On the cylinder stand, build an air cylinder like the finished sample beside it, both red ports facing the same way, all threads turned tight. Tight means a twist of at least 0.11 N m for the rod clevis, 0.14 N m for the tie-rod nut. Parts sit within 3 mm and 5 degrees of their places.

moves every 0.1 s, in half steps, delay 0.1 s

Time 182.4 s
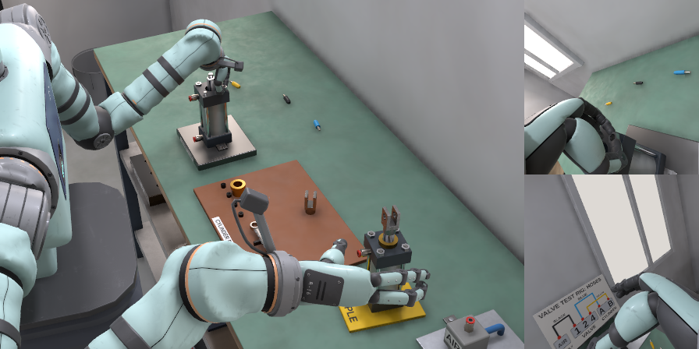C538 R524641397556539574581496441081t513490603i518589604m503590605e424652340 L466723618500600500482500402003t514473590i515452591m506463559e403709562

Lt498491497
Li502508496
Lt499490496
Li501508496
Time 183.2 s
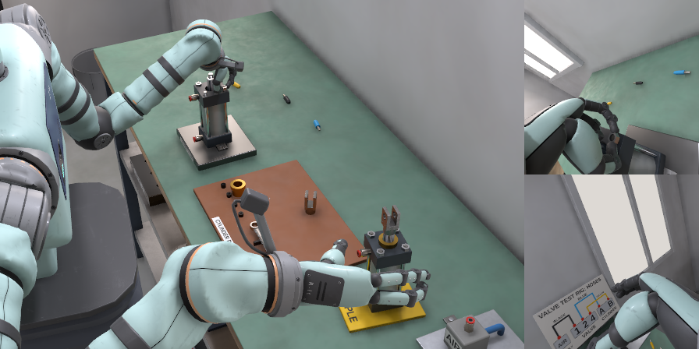C538 R524641397555539574581496441081t513490603i518589604m503590605e424652340 L466723618500600500482500402001t507471591i522454591m506463559e403709562

Lt500502500i501496500
Lt505503500i496496500
Lt509503500i492496500
Lt509502500i492497500
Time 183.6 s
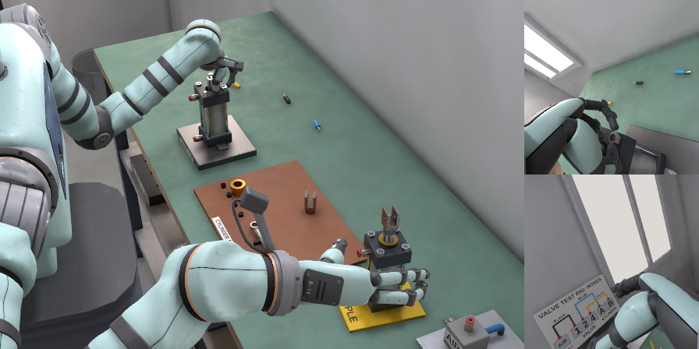C538 R524641397556539574581496441081t513490603i518589604m503590605e424652340 L466723618500600500482500402006t509474590i522449591m506463559e403709562

Lt506499499i495501499
Lt503495498i499506498
Lt501491497i501510497
Lt499490497i502510497
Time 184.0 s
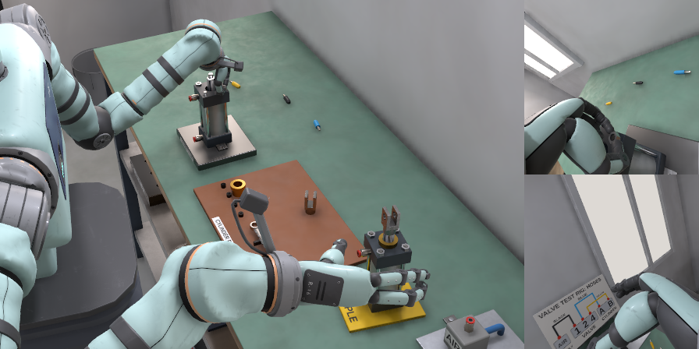C538 R524641397556539574581496441081t513490603i518589604m503590605e424652340 L466723618500600500482500402007t516475590i515449590m506463559e403709562

hold
Lt498491498
Lt498491497
hold
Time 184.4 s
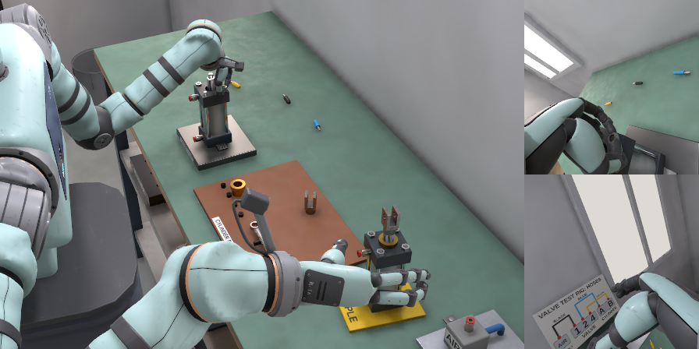C538 R525641397555539574581496441081t513490603i518589604m503590605e424652340 L467723618500600500482500402003t514473591i517452591m506463559e403709562

Lt499491496i501508496
Lt499490496
Lt499490497
Li499507497
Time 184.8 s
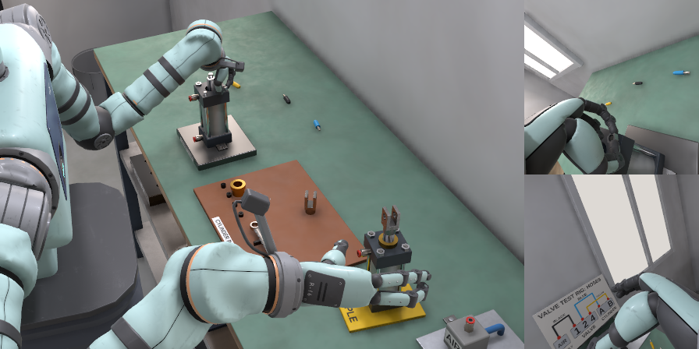C538 R525641397555539574581496441081t513490603i518589604m503590605e424652340 L467723618500600500482500402001t511472590i520454591m506463559e403709562

Lt497498500i502500500
Lt496501499i503498500
Lt495502499i503496500
Lt498502499i502496500
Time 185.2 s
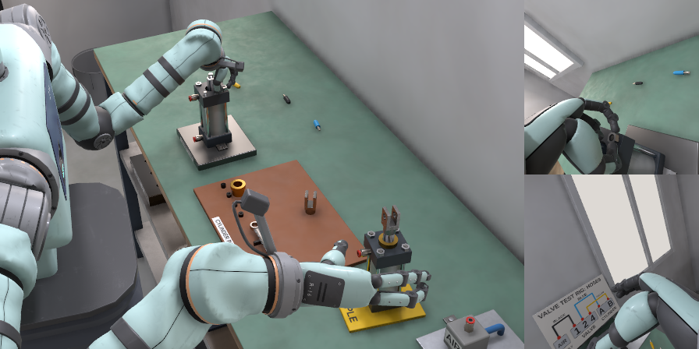C538 R525641397555539574581496441081t513490603i518589604m503590605e424652340 L467722618500600500482500402002t507472591i523454591m506463559e403709562

Lt503502500i498495500
Lt508503500i494496500
Lt510503500i491497500
Lt507501500i493500500
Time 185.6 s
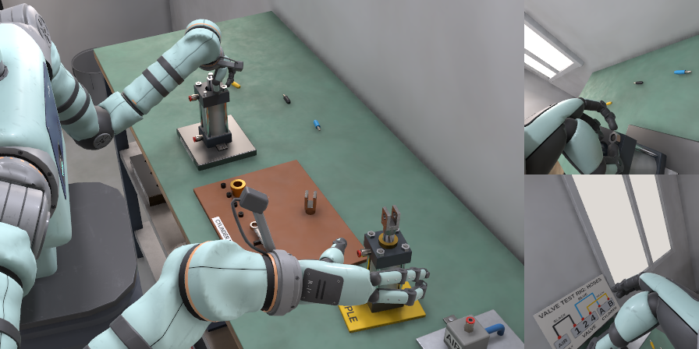C538 R524641397556539574581496441081t513490603i518589604m503590605e424652340 L466723619500600500482500402007t510475590i520448591m506463559e403709562

Lt504497499i497504499
Lt501492498i500509498
Lt501490497i502510497
Lt499491497
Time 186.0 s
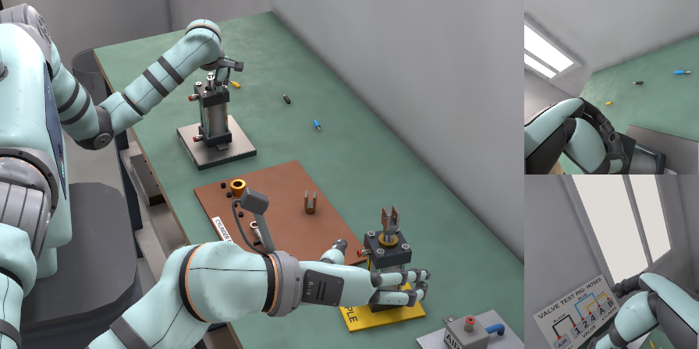C538 R524641397555539574581496441081t513490603i518589604m503590605e424652340 L466723618500600500482500402004t515474590i515451591m506463559e403709562

Li501508496
Lt498492497i501508496
Lt498492497
Lt498491497i502508496
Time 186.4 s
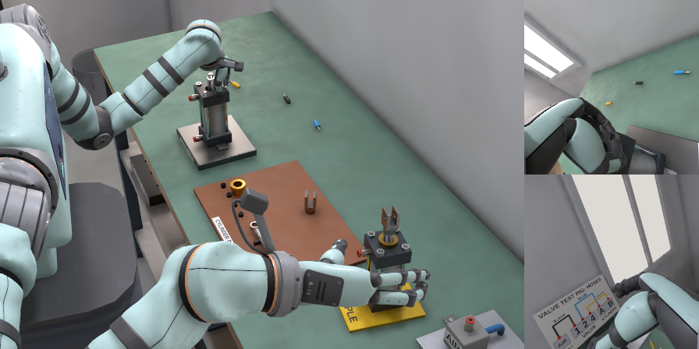C538 R524641397556539574581496441081t513490603i518589604m503590605e424652340 L466723618500600500482500402003t514473590i516452591m506463559e403709562

Li502508496
Lt499490497
hold
hold
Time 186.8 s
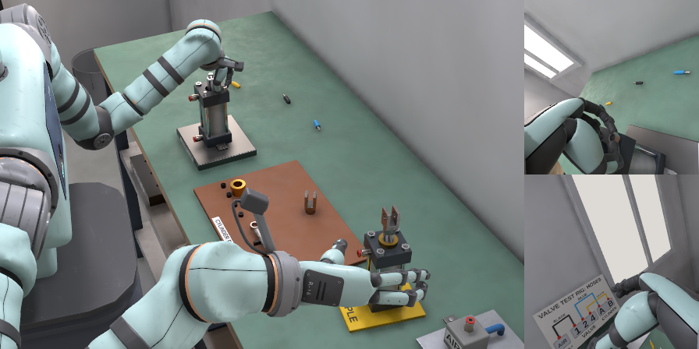C538 R524641397556539574581496441081t513490603i518589604m503590605e424652340 L466723618500600500482500402001t510472591i519453591m506463559e403709562

Lt497500500i504500500
Lt496502500i506498500
Li505497500
Lt501503500i501496500
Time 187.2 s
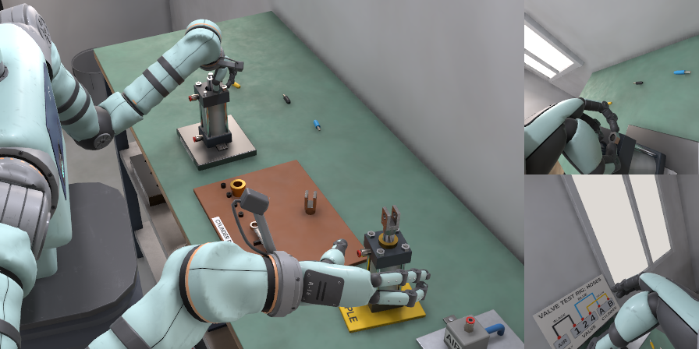C538 R524641397556539574581496441081t513490603i518589604m503590605e424652340 L466722618500600500482500402002t507472591i522453591m506463559e403709562

Lt506503499i495496500
Lt509503500i491496500
Lt508502500i492498500
Lt505499499i496502499
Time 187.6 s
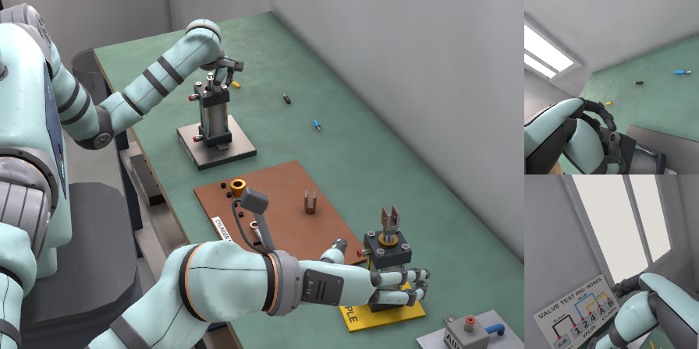C538 R524641397556539574581496441081t513490603i518589604m503590605e424652340 L466723618500600500482500402008t512476591i518447592m506463559e403709562

Lt503494498i500508498
Lt501490497i501511497
Lt499491497
Li501508497
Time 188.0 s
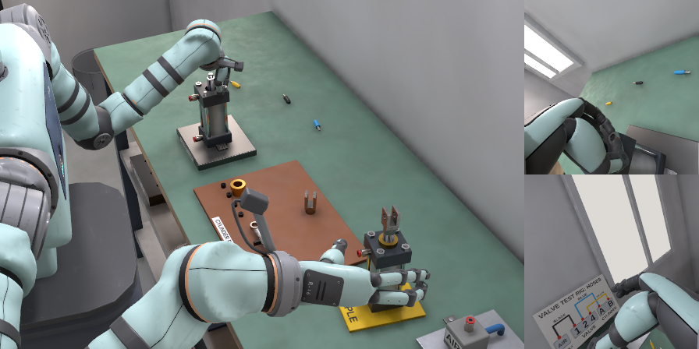C538 R524641397556539574581496441081t513490603i518589604m503590605e424652340 L466723618500600500482500402004t516474590i515452591m506463559e403709562

Lt499492497
Lt499491497i502508496
Lt499491497
Lt499490497
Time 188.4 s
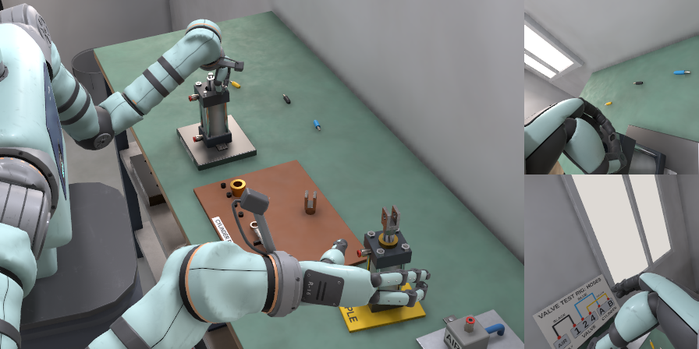C538 R524641397556539574581496441081t513490603i518589604m503590605e424652340 L466722618500600500482500402003t513473591i515452592m506463559e403709562

Lt499490496i502508496
Li502509496
Lt500490496
Lt498499500i502501500
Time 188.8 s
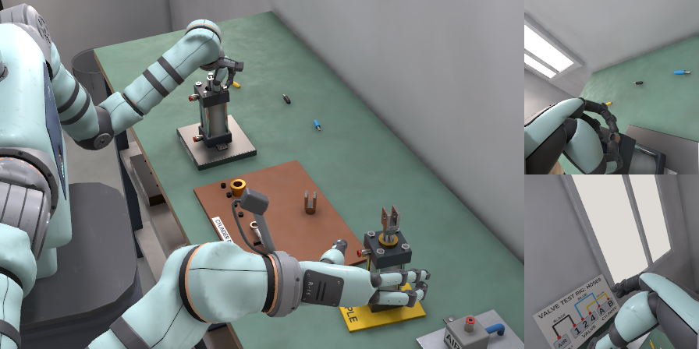C538 R524641397556539574581496441081t513490603i518589604m503590605e424652340 L466723618500600500482500402000t509471590i522455591m506463559e403709562

Lt497502500i502497500
Lt496503500i502496500
Lt499503500i501496500
Lt504503500i497495500
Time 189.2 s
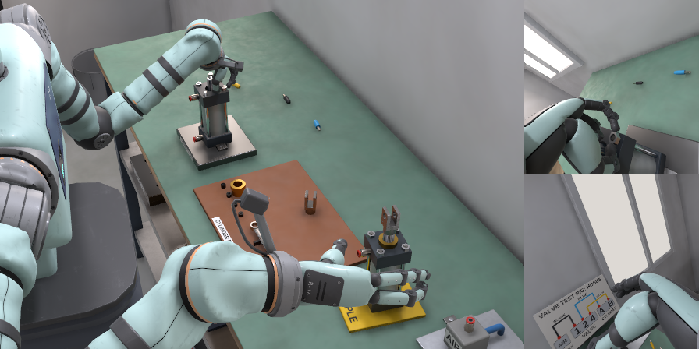C538 R524641397555539574581496441081t513490603i518589604m503590605e424652340 L466723618500600500482500402003t505473590i524452591m506463559e403709562

Lt509503500i493496500
Lt510502500i492497500
Lt507500500i494500500
Lt504496499i498505499
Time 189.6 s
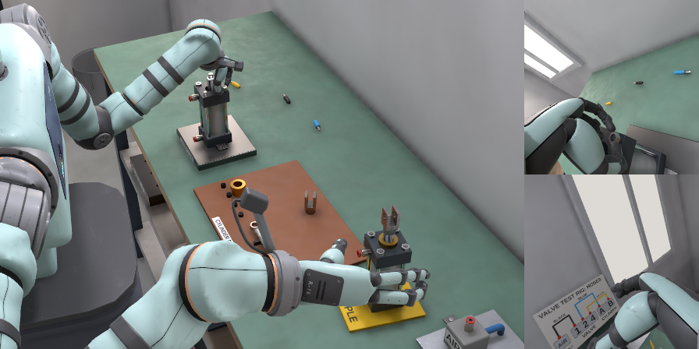C538 R524641397556539574581496441081t513490603i518589604m503590605e424652340 L466723618500600500482500402008t514476590i517448591m506463559e403709562

Lt501491497i500510497
Lt500490497i501510497
Lt498491497
hold
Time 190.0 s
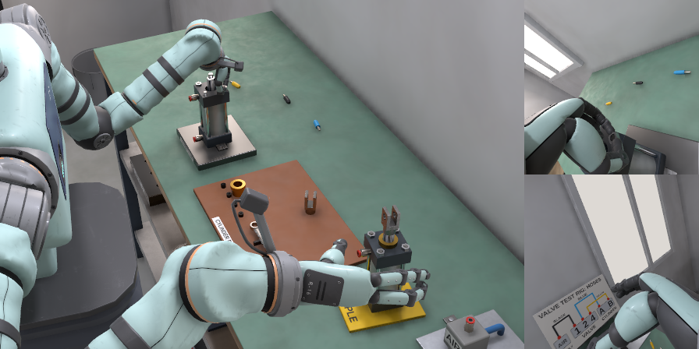C538 R524641397556539574581496441081t513490603i518589604m503590605e424652340 L466723618500600500482500402003t515473590i515452591m506463559e403709562

Lt498492497i502508496
Lt499491497
Lt499491497
Lt499490496i502508496
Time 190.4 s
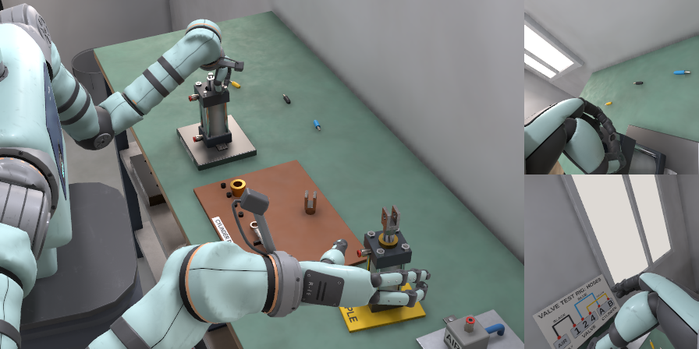C538 R524641397556539574581496441081t513490603i518589604m503590605e424652340 L466722618500600500482500402003t512473591i517452592m506463559e403709562

hold
Lt500490496i501509496
hold
Lt497500500i502499500
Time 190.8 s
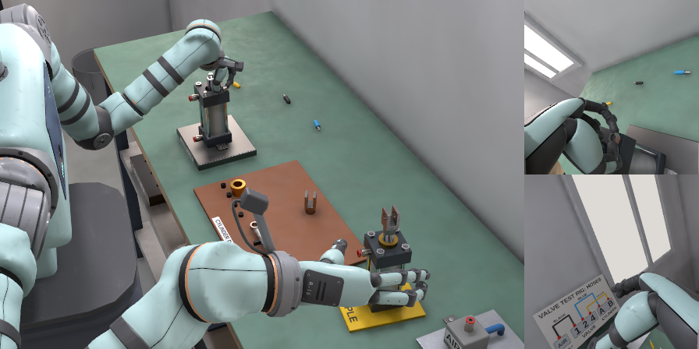C538 R524641397556539574581496441081t513490603i518589604m503590605e424652340 L466723618500600500482500402000t509471590i521455591m506463559e403709562

Lt496503500i502496500
Lt497503500i502495500
Lt502503500i499495500
Lt507503500i495495500
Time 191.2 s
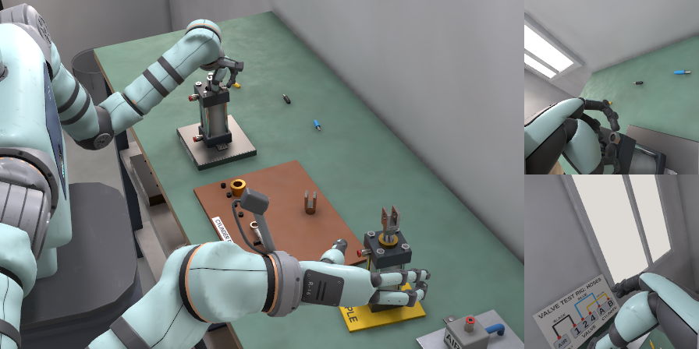C538 R524641397555539574581496441081t513490603i518589604m503590605e424652340 L466723618500600500482500402003t505473590i524451591m506463559e403709562

Lt510503500i492497500
Lt508501500i493499500
Lt505498499i496504499
Lt502493498i500508498
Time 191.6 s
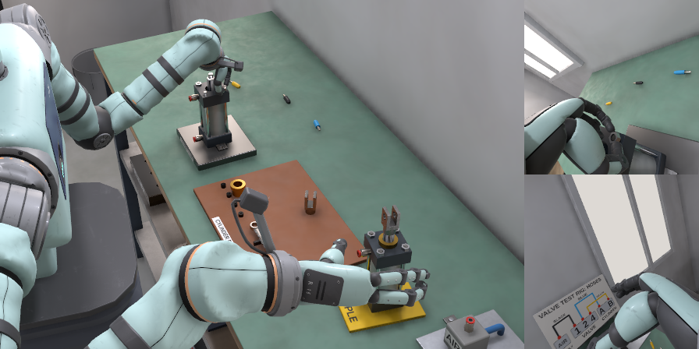C538 R524641397556539574581496441081t513490603i518589604m503590605e424652340 L466723618500600500482500402008t515476591i516448591m506463559e403709562

Lt501490497i501510497
Lt499491497i502509497
Li501508497
Lt498492497
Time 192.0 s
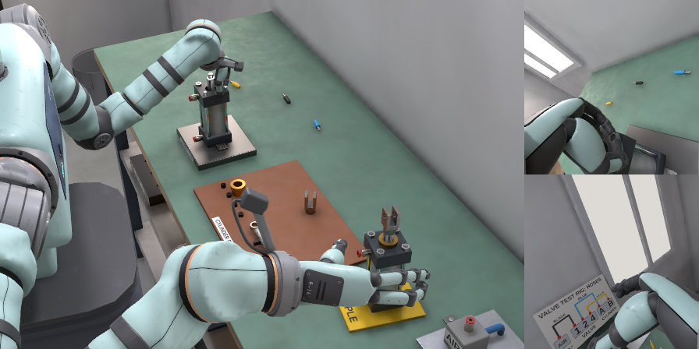C538 R524641397556539574581496441081t513490603i518589604m503590605e424652340 L466723618500600500482500402003t515473591i516452591m506463559e403709562

Li501508496
Lt499491496
Lt499490496i503508496
hold
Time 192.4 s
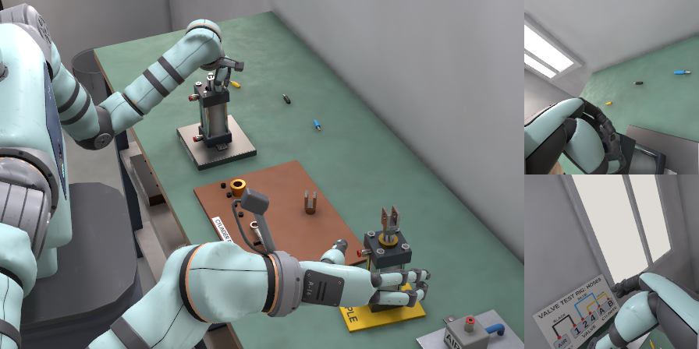C538 R524641397555539574581496441081t513490603i518589604m503590605e424652340 L467722618500600500482500402003t512473591i516452592m506463559e403709562

Lt499490496i501509496
hold
Lt498499500i502501500
Lt497502500i503497500
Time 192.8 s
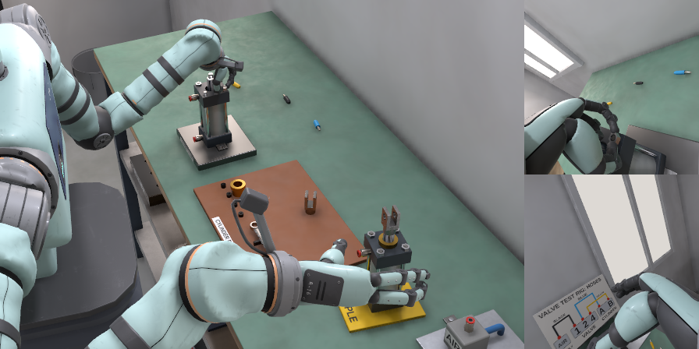C538 R524641397556539574581496441081t513490603i518589604m503590605e424652340 L466722618500600500482500402000t508471590i521454591m506463559e403709562

Lt497502500i503496500
Lt500502500i501496500
Lt505503500i496496500
Lt509503500i492496500
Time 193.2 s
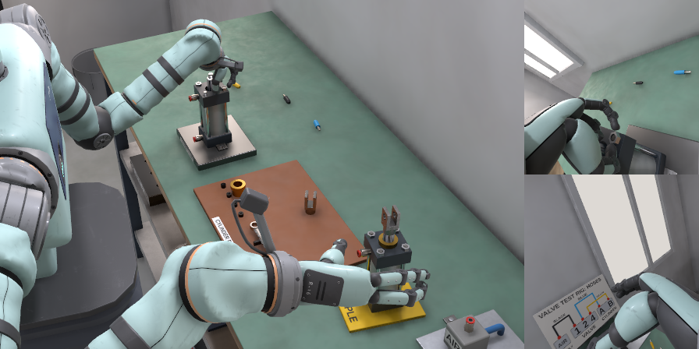C538 R524641397556539574581496441081t513490603i518589604m503590605e424652340 L466723618500600500482500402004t506473591i524450591m506463559e403709562

Lt509503500i492497500
Lt506499499i495501499
Lt503495498i499507498
Lt501490497i501510497
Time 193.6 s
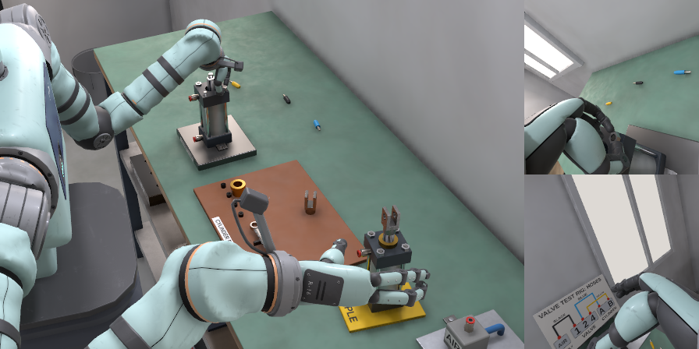C538 R524641397556539574581496441081t513490603i518589604m503590605e424652340 L466723618500600500482500402008t516476590i515448591m506463559e403709562

Lt498490497i501510497
hold
hold
Li502508496
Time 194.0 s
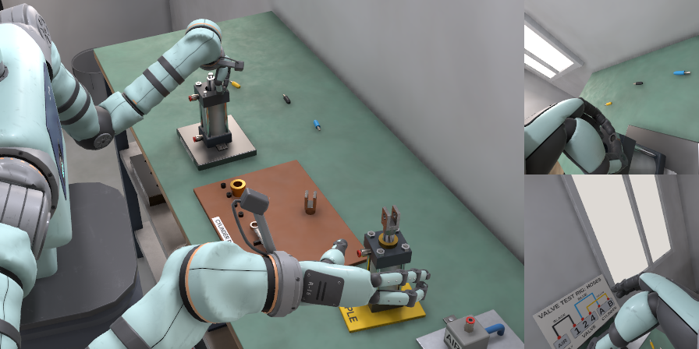C538 R525641397556539574581496441081t513490603i518589604m503590605e424652340 L467722618500600500482500402004t514474591i515451592m506463559e403708562

Lt499491496i502508496
Lt499490496
Li502509496
hold
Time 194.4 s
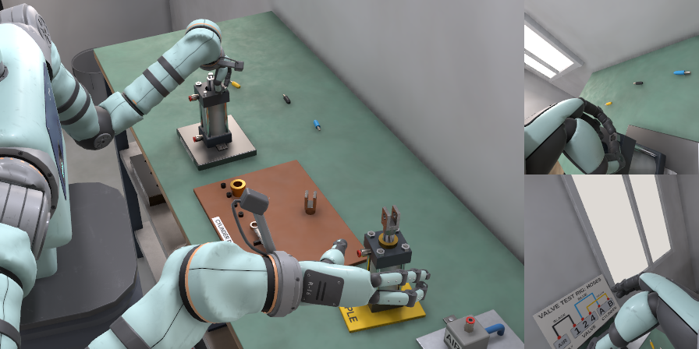C538 R524641397556539574581496441081t513490603i518589604m503590605e424652340 L467722618500600500482500402003t511473591i517452592m506463559e403709562

Lt501490497
Lt502492498i499507497
Lt500495499i500504498
Lt497500499i502499499
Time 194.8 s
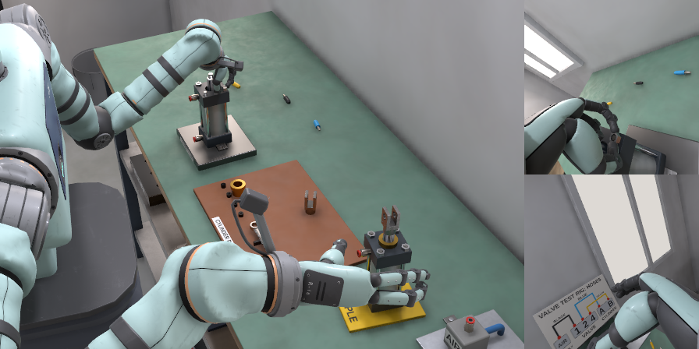C538 R524641397556539574581496441081t513490603i518589604m503590605e424652340 L466722618500600500482500402001t509472591i522454592m506463559e403709562

Lt495502500i502496500
Lt498503499
Lt503503499i498495500
Lt508503500i494496500
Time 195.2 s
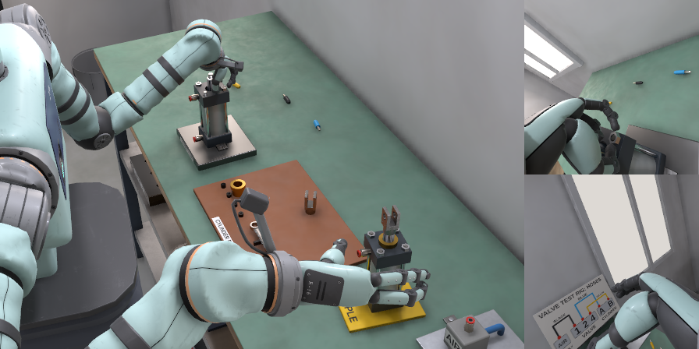C538 R524641397555539574581496441081t513490603i518589604m503590605e424652340 L466723618500600500482500402004t505473590i524451592m506463559e403709562

Lt508502500i492497500
Lt499500500i501500500
Lt501500500i499498500m500501503
Lt503501500i498497500m500501504
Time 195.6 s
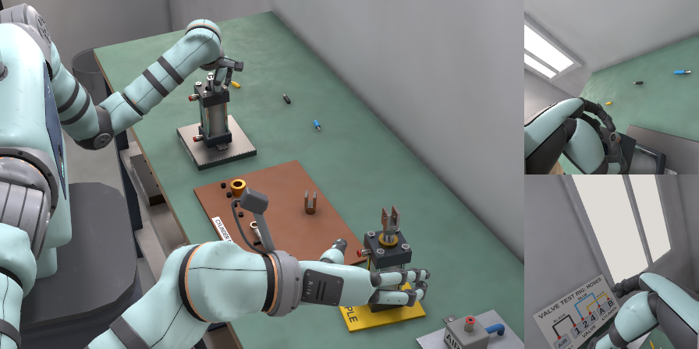C538 R524641397556539574581496441081t513490603i518589604m503590605e424652340 L466723618500600500482500402008t511475590i519448592m506463559e403709562

Lt504501500
Li497499500
L498498499i498500500
hold
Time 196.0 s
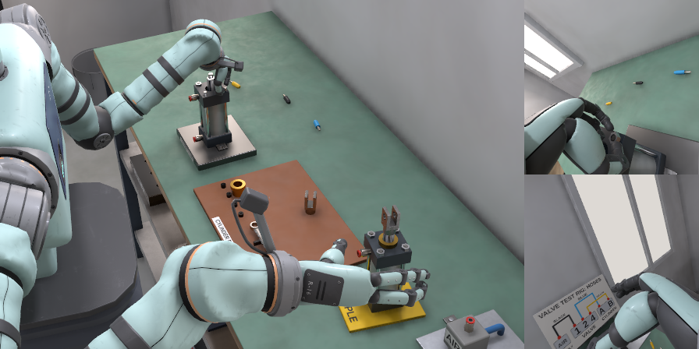C538 R524641397556539574581496441081t513490603i518589604m503590605e424652340 L466723618500600500482500402009t514476590i516445592m506464563e403709562

hold
Lt500499500i499501500
Lt500495500i500505500
hold
Lt500500501i501505500
Lt500502500i500505500
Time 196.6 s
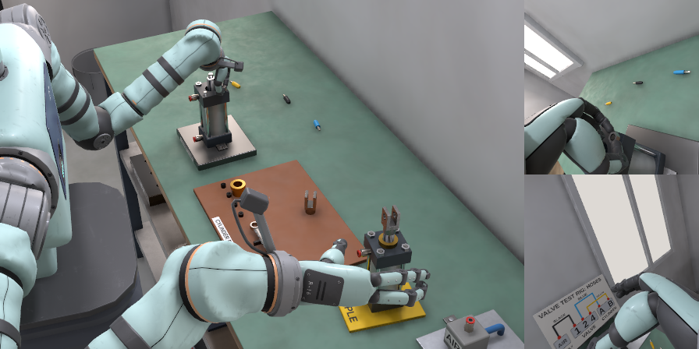C538 R524641397556539574581496441081t513490603i518589604m503590605e424652340 L466723618500600500482500402005t514474591i515448592m506464563e403709562

Lt500500499i500502499
L499500502t501496498i501503498m500500498
Lt501493497i501504497m500500497
hold
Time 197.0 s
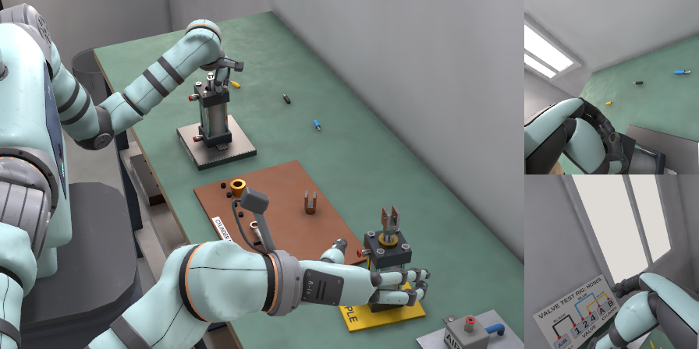C538 R524641397555539574581496441081t513490603i518589604m503590605e424652340 L466723618500600500482500402006t514475590i515450592m506464563e403709562

Lt501493498i501505498m500500497
Lm500500497
Lt500496499i500504499
Lt500498499i500502499m500500497
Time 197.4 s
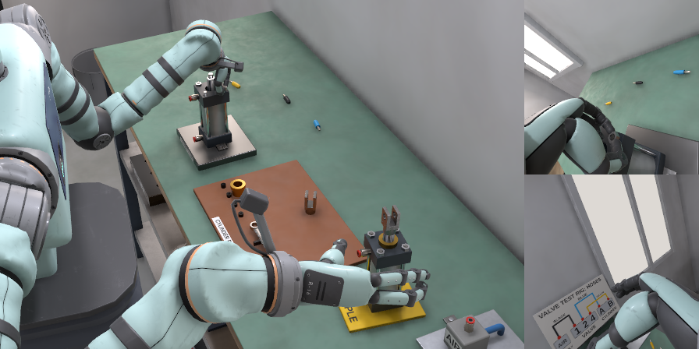C538 R524641397556539574581496441081t513490603i518589604m503590605e424652340 L466723618500600500482500402004t515473590i516451591m506464558e403709562

hold
Lm500499498
Lm500499500
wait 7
Lt501495498i501505498m500500501
Lt500501500i500497500m500500502
Lt500503500i500495500
Lm500500502
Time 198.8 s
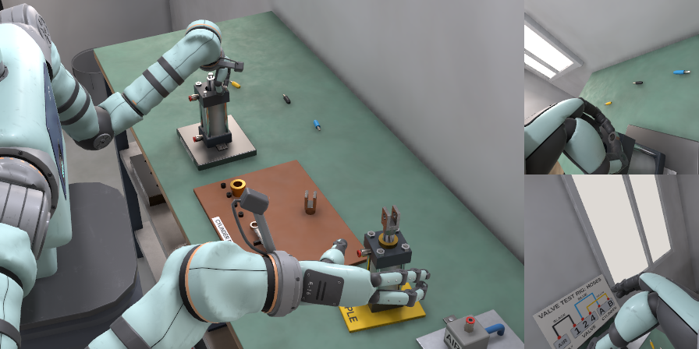C538 R524641397556539574581496441081t513490603i518589604m503590605e424652340 L466723618500600500482500402006t515475590i515449591m506463557e403709562

Lt501502500i499497500m500500502
Lm500500502
Lm500500502
Lt501498499i501503499
Lt500494498i501507498
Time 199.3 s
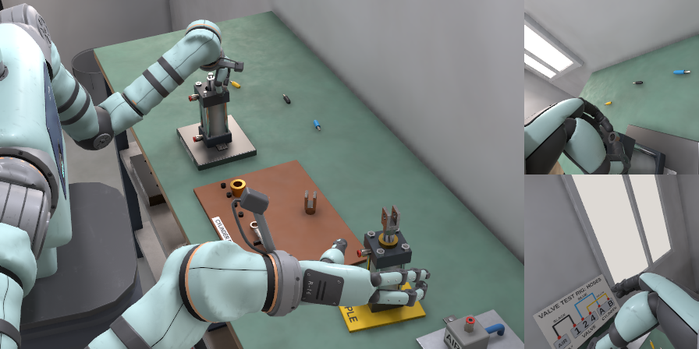C538 R524641397556539574581496441081t513490603i518589604m503590605e424652340 L466723618500600500482500402010t515477590i515445591m506463560e403709562

Lt500490498i501511498m500500501
Lt498491498i501510497
hold
Li502508496
